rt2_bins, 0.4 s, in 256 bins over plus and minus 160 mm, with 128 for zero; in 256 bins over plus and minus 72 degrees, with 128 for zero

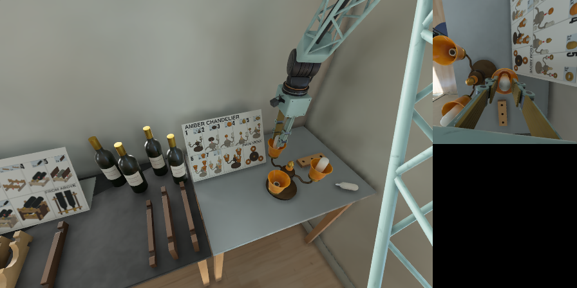R 729 131 227, 0 0 -100, 91 41 0, 41. Base. Camera 59 233 780, 69 20 -69, 28 -96 0

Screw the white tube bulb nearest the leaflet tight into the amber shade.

0 128 128 128 128 128 128 215 128 128 128
